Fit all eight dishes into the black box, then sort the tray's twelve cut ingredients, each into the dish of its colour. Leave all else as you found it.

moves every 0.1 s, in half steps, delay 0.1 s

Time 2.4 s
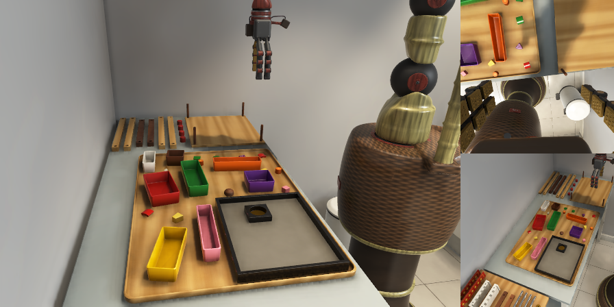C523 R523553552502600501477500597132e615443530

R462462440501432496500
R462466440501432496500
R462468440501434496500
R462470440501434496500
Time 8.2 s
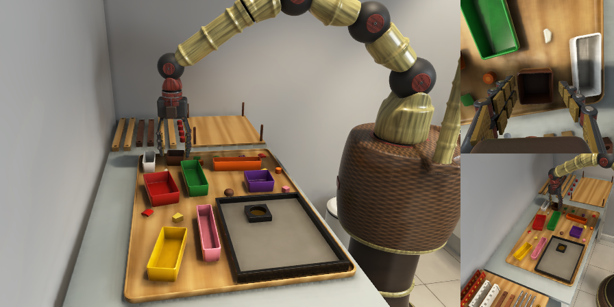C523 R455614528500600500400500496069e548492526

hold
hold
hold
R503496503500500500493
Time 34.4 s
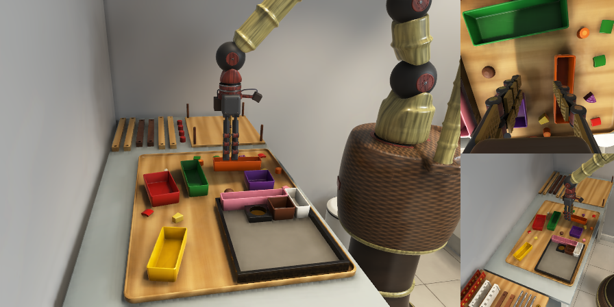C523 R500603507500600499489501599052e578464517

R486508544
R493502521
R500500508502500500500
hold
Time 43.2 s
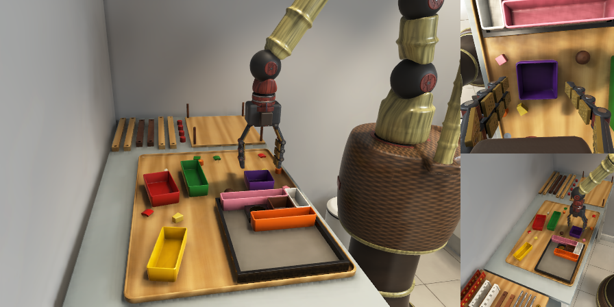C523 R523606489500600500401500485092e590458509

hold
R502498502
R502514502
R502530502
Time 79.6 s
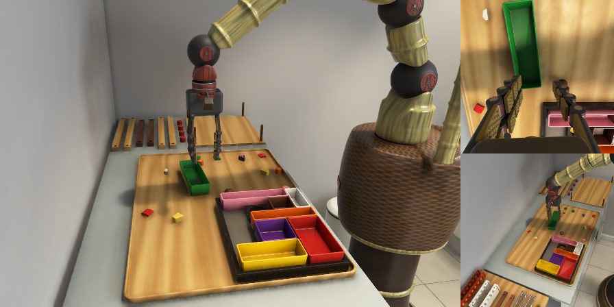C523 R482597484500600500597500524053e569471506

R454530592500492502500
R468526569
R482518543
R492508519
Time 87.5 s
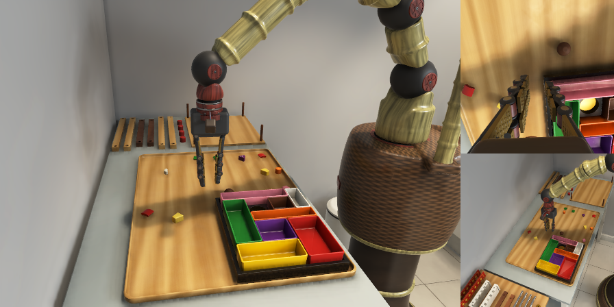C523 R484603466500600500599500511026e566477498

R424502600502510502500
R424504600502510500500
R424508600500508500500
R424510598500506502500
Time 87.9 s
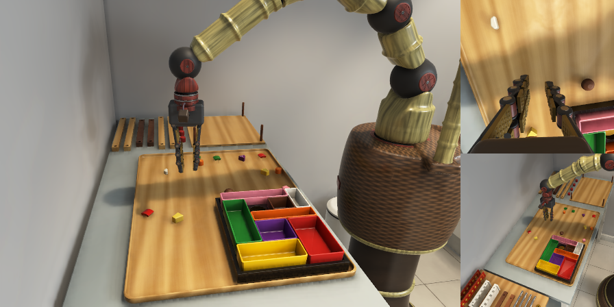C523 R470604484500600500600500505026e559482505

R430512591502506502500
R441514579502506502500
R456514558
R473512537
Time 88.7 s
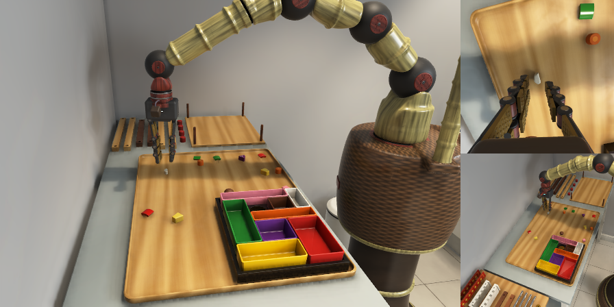C523 R451609507500600500600500500026e547495516

hold
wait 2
R502496500
hold
hold
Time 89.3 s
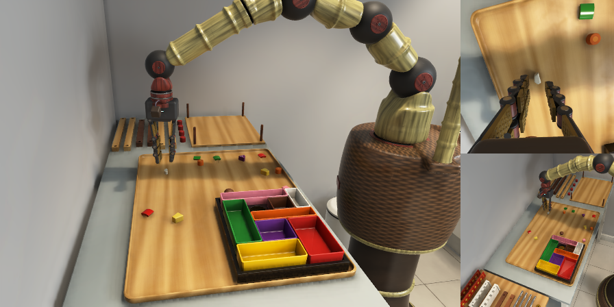C523 R451609507500600500600500500026e547495516

hold
R503514503500498500500
R503532503
R504542501500498500500
R502536500
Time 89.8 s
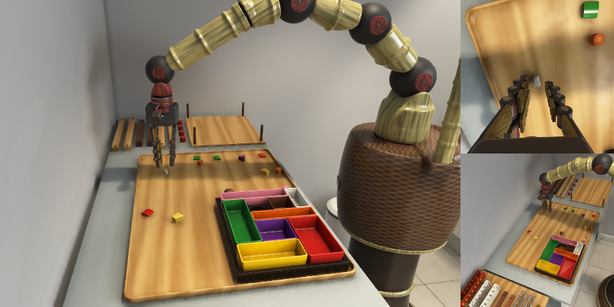C523 R451614507500600500600500501026e545497515

R504524501
R503512503
R503500503
hold
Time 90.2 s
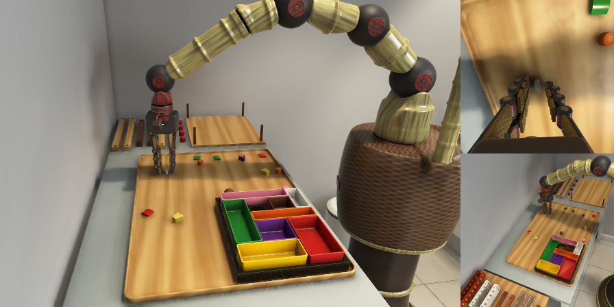C523 R451619507500600500600500502026e544500515

hold
R502496500500500500484
hold
hold
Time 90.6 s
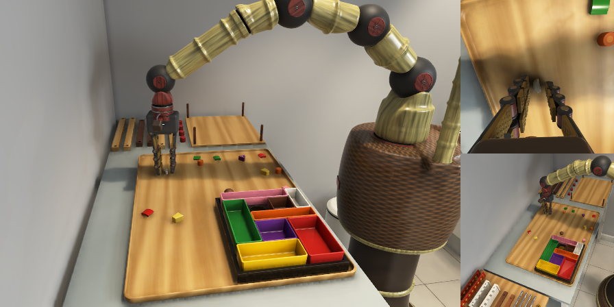C523 R451620507500600500600500502026e544500515

hold
hold
hold
hold
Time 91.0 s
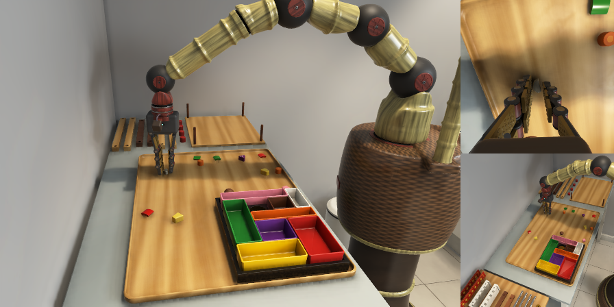C523 R451620507500600500600500502011e544500515

R502496502500500500497
hold
hold
R504496501
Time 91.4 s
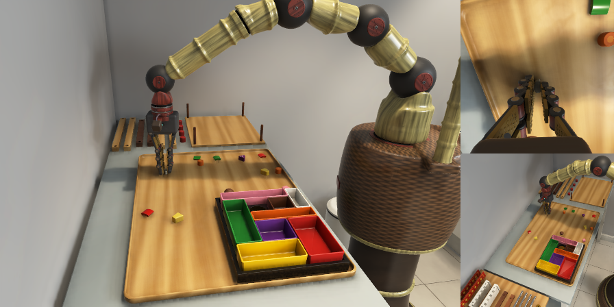C523 R451620507500600500600500502010e544500515

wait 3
R504474501
R511450498
R537430484500496502500
R570432465500492500500
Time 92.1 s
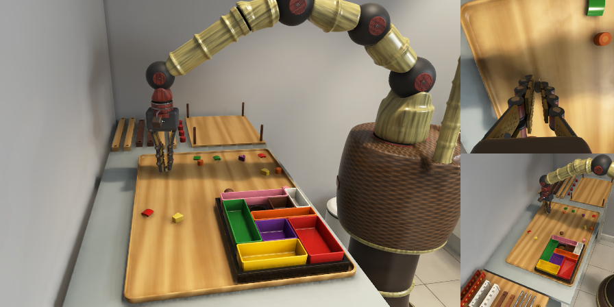C523 R452614507500600500600500502010e548494515

R596442448500490500500
R611458443500486498500
R618474441498484498500
R618482441498482498500
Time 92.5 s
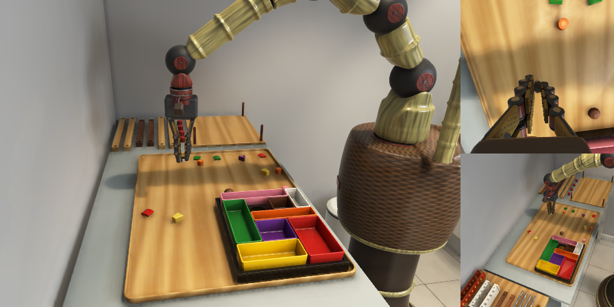C523 R472603496499600501599501510010e563477510

R619488439498482498500
R621490437500482498500
R621494437500484498500
R621496437498484498500
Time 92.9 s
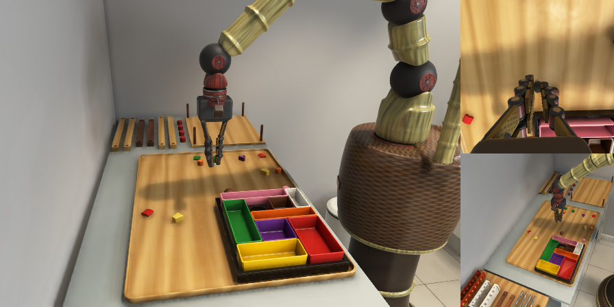C523 R493602485499600500598501521010e575468506

R621500439498482498500
R621502439498482498500
R621506439498484498500
R619510439500484498500
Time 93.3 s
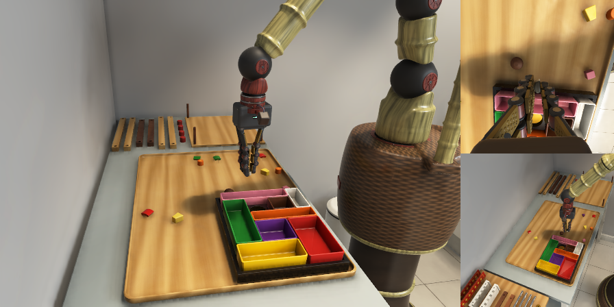C523 R521602470499600500594501535010e592460500

R609512443500486498500
R598514449498490498500
R572514463498494498500
R548512478
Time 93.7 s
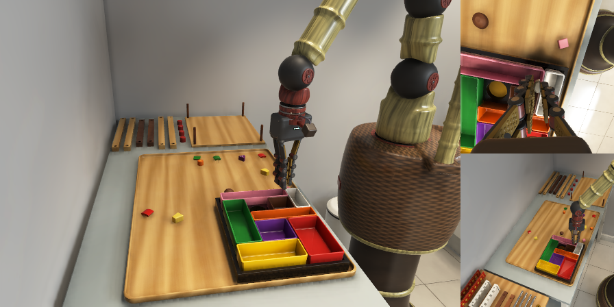C523 R540605459499600501591501542010e600458497

R523506489
hold
hold
hold
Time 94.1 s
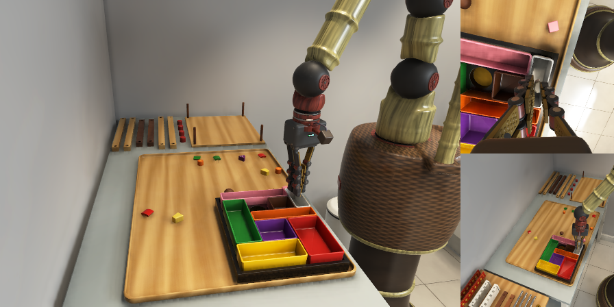C523 R546607456500600500590500543010e601458495

R504508501
R504518501498500500507
hold
R500502500
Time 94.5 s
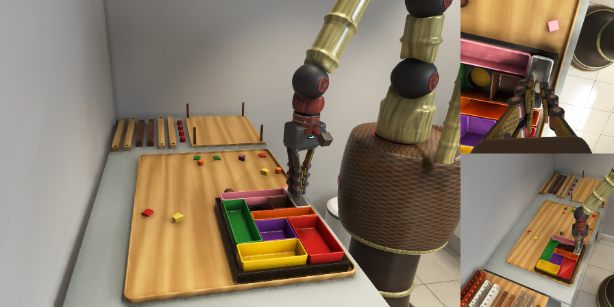C523 R546609456500600500590500543010e600459494

hold
hold
hold
R502496502
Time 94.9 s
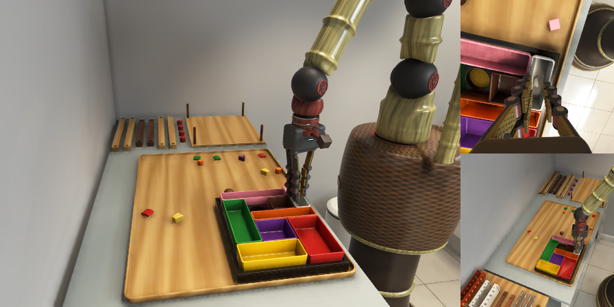C523 R546610456500600500590500543017e600459494

hold
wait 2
R502476509
R499458520500496500508
R496454554500488500500
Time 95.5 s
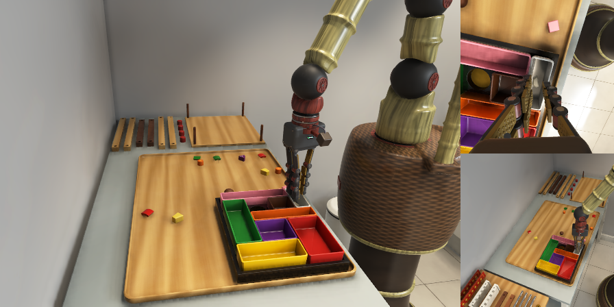C523 R546607457500600499590500543017e601458495

R494470591500482500500
R490494605500480500500
R490514598500480500500
R494524570502486500500
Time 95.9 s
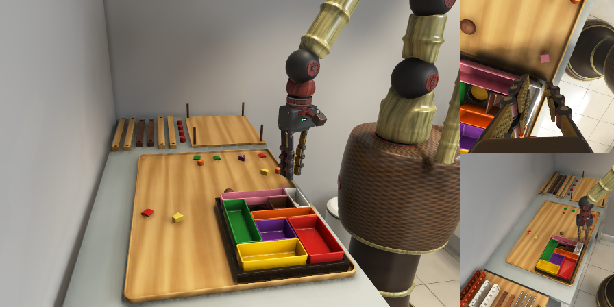C523 R544604476500600499583501556025e604454506

R497522540502492500500
R500514516
R503504507
hold
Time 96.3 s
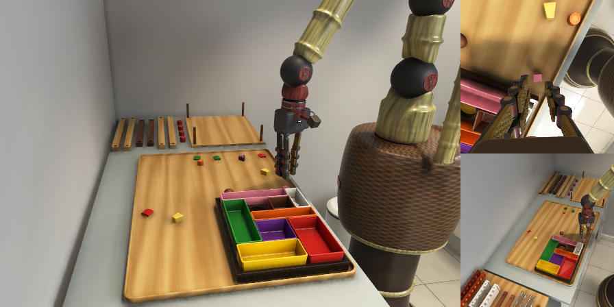C523 R543607481500600499581500559025e602455507

hold
hold
R502512502
R502524502500498500500
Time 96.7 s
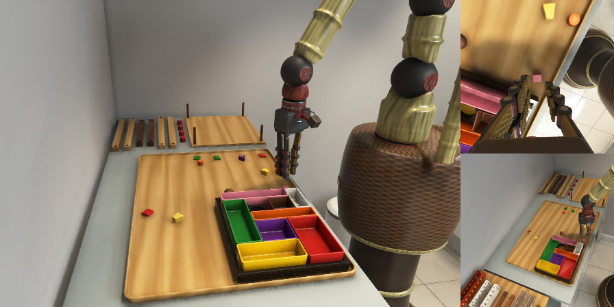C523 R543607482500600499581500558025e602455507

R503532503
R502530502
R503530503
R503528503
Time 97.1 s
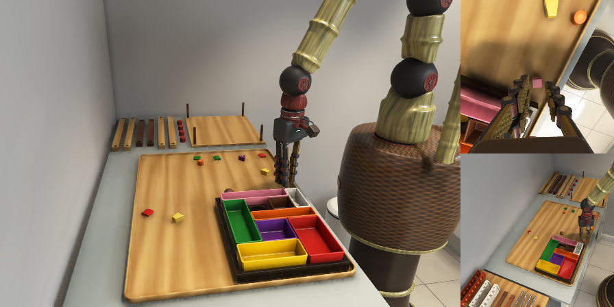C523 R543615482500600500581500559025e596459505

R503522503
R502512500
hold
hold
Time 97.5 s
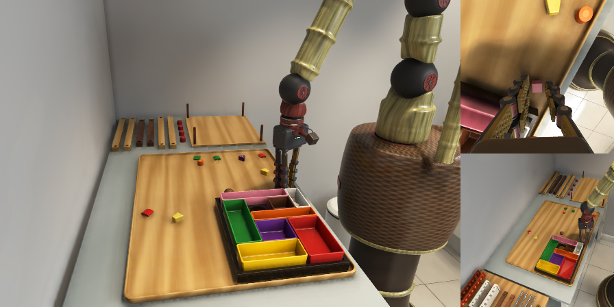C523 R543619482500600500581500559025e594461504

R503498503500500502489
R502498502
R502498502500500500500
hold
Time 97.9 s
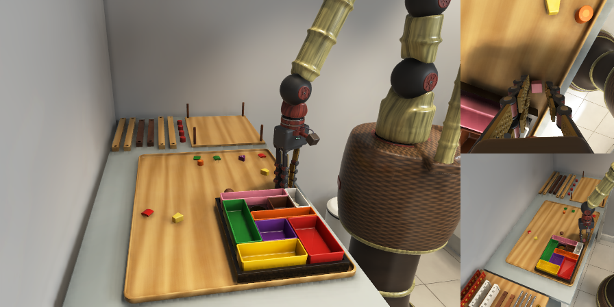C523 R543619482500600500581501559024e594461504

hold
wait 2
R504496501500500500497
hold
hold
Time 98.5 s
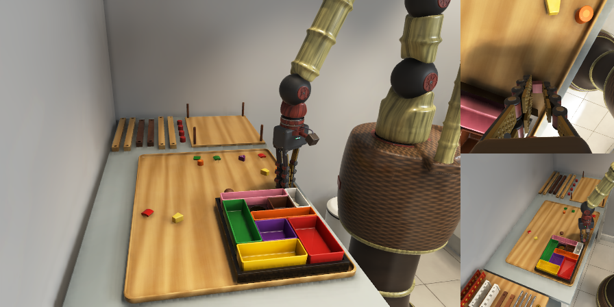C523 R543619482500600500581500559017e594461504

hold
R502482502
R502468502
R502456502
R500450500
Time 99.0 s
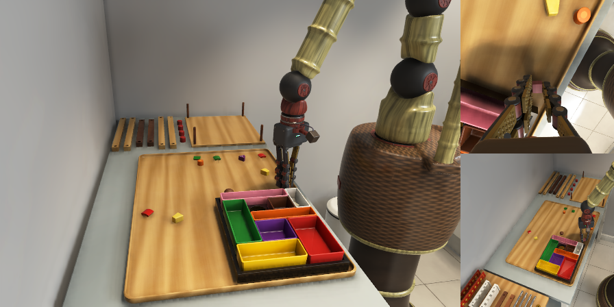C523 R543616482500600500581500559017e596460505

R488438489500502500500
R475430476500506500500
R444442448500512500500
R419464424500518500500
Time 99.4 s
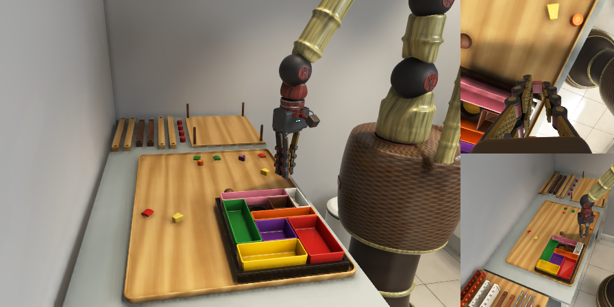C523 R541605480499600500582501558017e602455507

R407496413500522500500
R414516419500520500500
R441526443500514500500
R465522465
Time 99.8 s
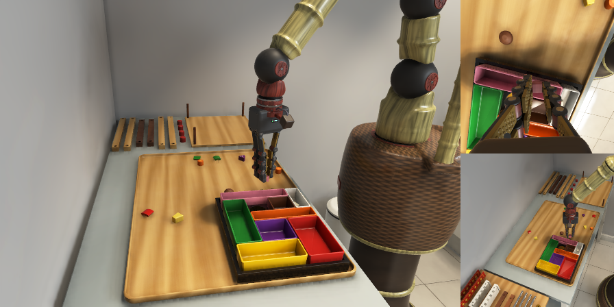C523 R521603461500600501589499545017e588463496

R488512489
R500502500
hold
hold
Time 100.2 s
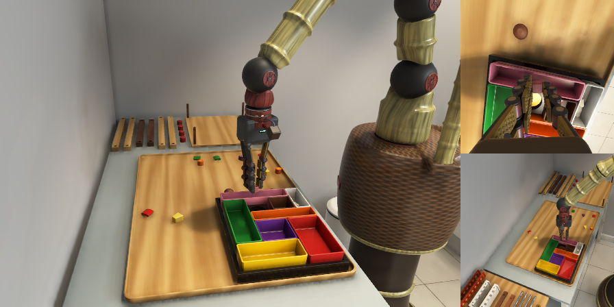C523 R518606459500600500590500544017e586465494

R502512500500502502500
R502524502500502502507
R503520503
hold
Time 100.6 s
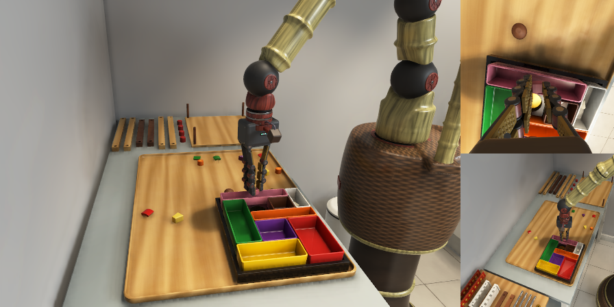C523 R518609458499600500590501543017e585466494

hold
hold
hold
hold
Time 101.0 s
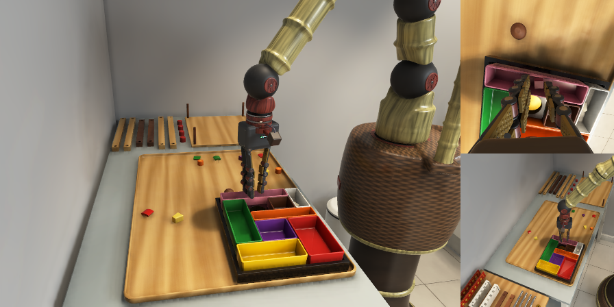C523 R518610459499600500590501543024e585466494

hold
R501482513
R500468529500498500513
R498462563500492500500
R499472594500486498500
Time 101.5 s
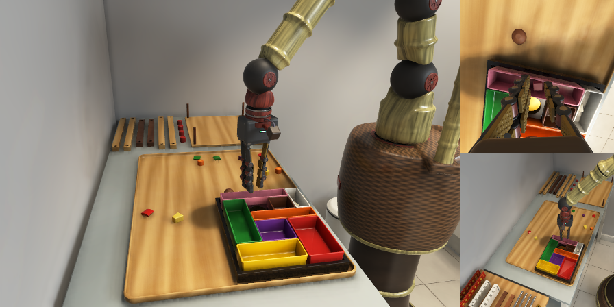C523 R518605464499600500589501545024e587463498

R496482614500480500500
R495490622500478500500
R494496624500478500500
R494498626500478498500
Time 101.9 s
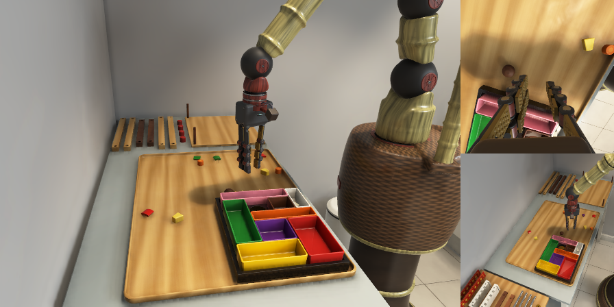C523 R516603489499600499582501557037e588460509

R496502626502476498500
R496506626502476500500
R496510626502478500500
R494512624502478500500
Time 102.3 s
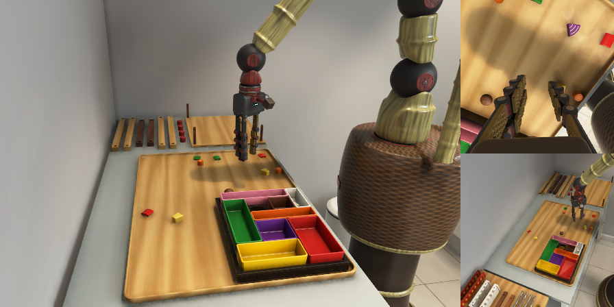C523 R515604512500600499573501569037e588459518

R494516614502482500500
R496518598502486500500
R498516571504492501500
R498512545504496501500
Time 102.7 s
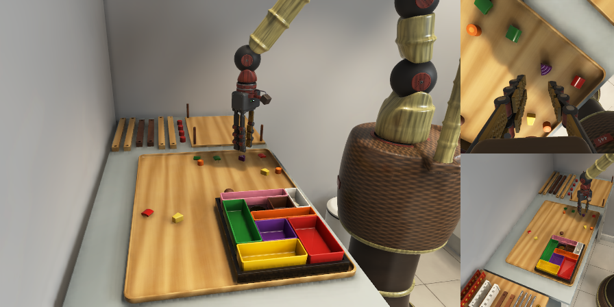C523 R514608535500600499564501577037e584462529

R501506521502498500500
hold
R502498502
hold
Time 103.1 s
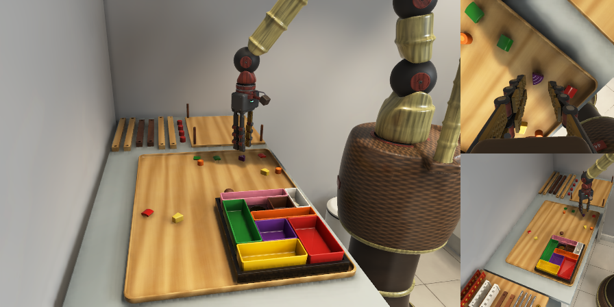C523 R513610538500600500563500577037e584463530

R502500502
R501514504
R503530507500498500500
R503538507
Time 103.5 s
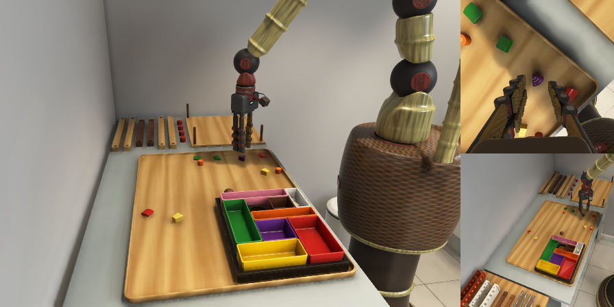C523 R513613538500600500563500578037e581464531

R501534504
R502522500
R504512501
hold
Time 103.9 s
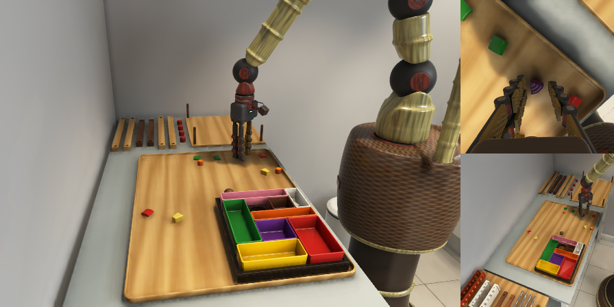C523 R513619538500600500563500578037e578467531

hold
hold
R502498500500500500483
hold
hold
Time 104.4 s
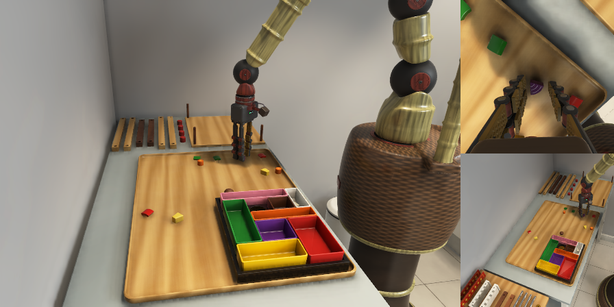C523 R513619538500600500563500578037e578468531

R502496502
hold
hold
hold
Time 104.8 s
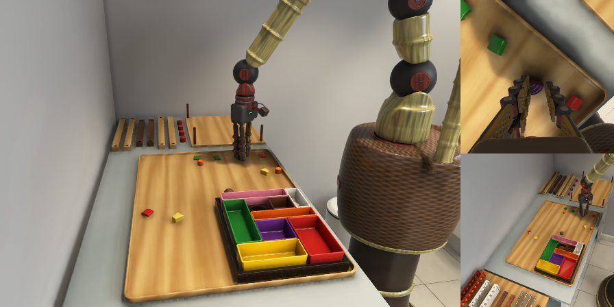C523 R513619539500600500562500578023e578468531

hold
hold
hold
R502474498
R504452493
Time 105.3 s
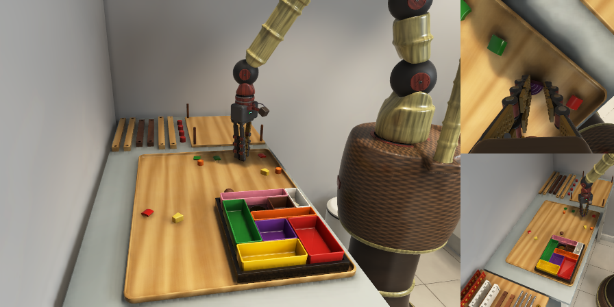C523 R513618538500600500563500578022e579467531

R506434464500496502500
R512436431500490500500
R515448399500482500500
R515462380500474500500
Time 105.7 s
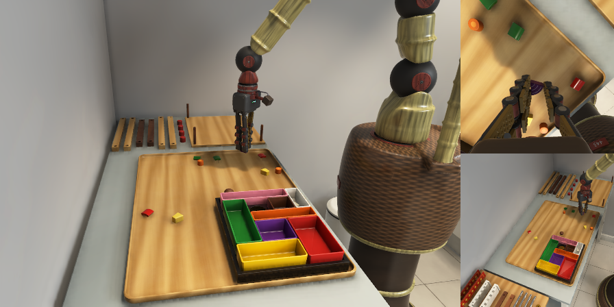C523 R515607529499600500559500581022e585461527

R517474373500470500500
R517480371498470498500
R519486371498470498500
R517488373498468500500
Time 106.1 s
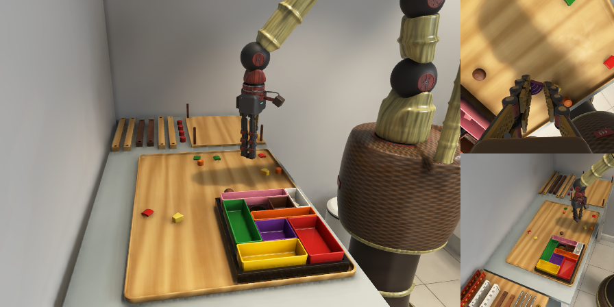C523 R518602499500600501539499592022e591458513

R519492371498468500500
R519496371496468499500
R518498369496468499500
R517500371498468500500
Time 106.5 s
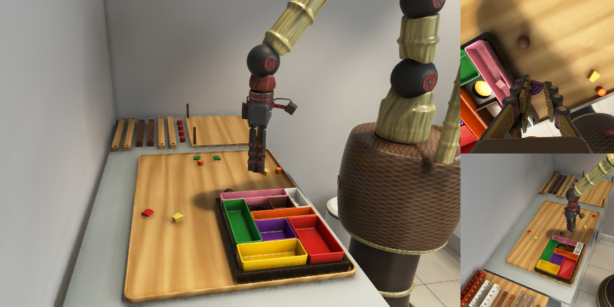C523 R521601472500600501517499599022e591459502

R518502369498470500500
R519506371498470500500
R517508371496470499500
R517510373496472499500
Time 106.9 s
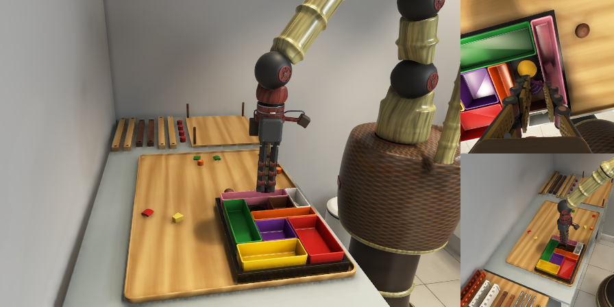C523 R524602448500600501498499600022e591462492

R515512380498476502500
R514514392498482502500
R512512423498490500500
R509510451
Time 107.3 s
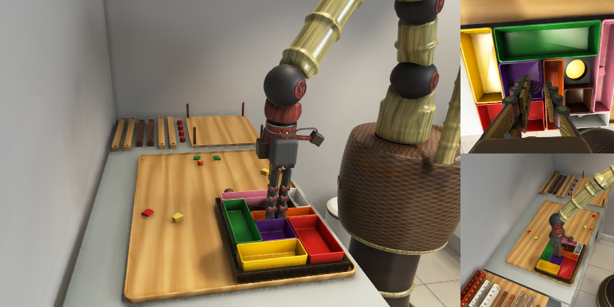C523 R527605422500600501483499598022e589470477

R505504479
R503500495498498502500
hold
hold
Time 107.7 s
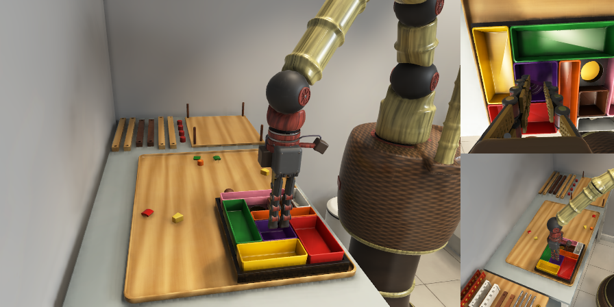C523 R528606420499600500482500598022e589471475

R502510500498500500500
R500524500
R502530500
R502528500
